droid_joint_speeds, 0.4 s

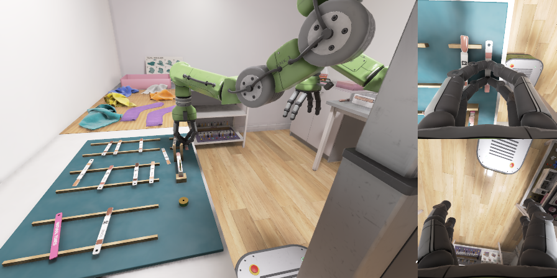R joints -26 -45 72 88 114 155 35, 333 -71 136, 0 0 -100, -28 96 0, 126, tips 18 -74 147, 18 74 147, -18 74 147, -18 -74 147. L joints 35 -28 68 56 141 117 -163, 377 405 27, 0 0 -100, 2 -100 0, 0, tips 18 6 146, 18 -6 146, -18 -7 146, -18 8 147. Torso joints 756. Base. Camera -317 451 370, 88 -18 -44, -19 -98 2

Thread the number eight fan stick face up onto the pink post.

[0.00, 0.00, 0.00, 0.00, 0.00, 0.00, 0.00, 0.00, 0.000, 0.000, 0.000, 0.000, 0.000, 0.000, 0.000, 0.000, 0.000, 0.000, 0.000, 0.000, 0.03, -0.10, 0.21, 0.13, -0.21, 0.35, 0.38, 1.00, 0.000, 0.000, 0.000, 0.000, 0.000, 0.000, 0.000, 0.000, 0.000, 0.000, 0.000, 0.000, 0.000, 0.000, 0.000, 0.000]
